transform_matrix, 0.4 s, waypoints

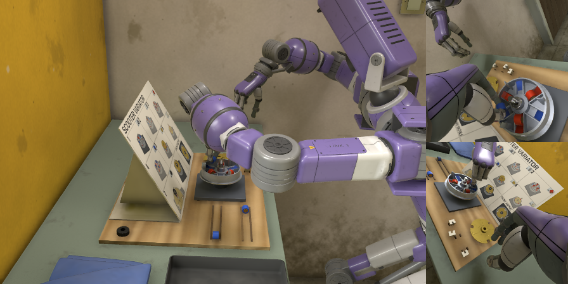R 471 -271 149, 0 0 -100, 82 57 0, 29, tips 15 25 124, 23 69 126, 6 69 125, -10 40 66. L 556 -29 110, 12 -6 -99, 43 90 0, 3, tips 15 -33 124, 16 -57 125, 7 -44 63, -10 -42 56. Base. Camera 441 1114 657, 9 -91 -40, -99 -11 2
right matrix: -0.575 0.818 -0.003 0.471 0.818 0.575 -0.001 -0.271 0.000 -0.003 -1.000 0.149; gripper: 0.029; thumb: 0.015 0.025 0.124; index: 0.023 0.069 0.126; middle: 0.006 0.069 0.125; ring: -0.010 0.040 0.066
left matrix: -0.895 0.429 0.123 0.556 0.425 0.903 -0.058 -0.029 -0.136 0.001 -0.991 0.110; gripper: 0.003; thumb: 0.015 -0.033 0.124; index: 0.016 -0.057 0.125; middle: 0.007 -0.044 0.063; ring: -0.010 -0.042 0.056
base: 0.000 0.000 0.000

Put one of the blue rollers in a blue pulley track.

right ring: -0.010 0.041 0.065
left matrix: -0.901 0.414 0.126 0.556 0.410 0.910 -0.059 -0.029 -0.139 -0.001 -0.990 0.107; gripper: 0.001; thumb: 0.017 -0.046 0.120; index: 0.018 -0.046 0.121; middle: 0.006 -0.044 0.063
